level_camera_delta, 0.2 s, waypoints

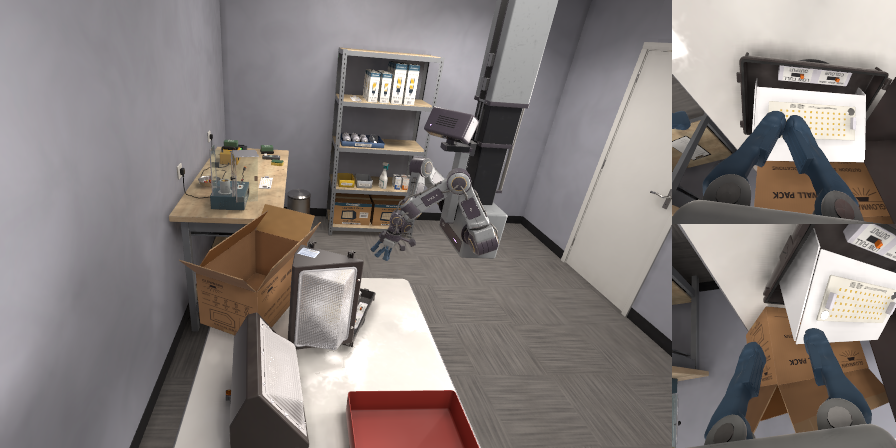R 257 898 1586, -63 75 -19, 30 0 -96, 34. L 279 830 1425, -13 99 -4, -46 -10 -88, 0. Base. Camera 1123, 3 44 90, 100 -8 0

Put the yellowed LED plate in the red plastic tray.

R500500498 L500500498500500500501 B504527470
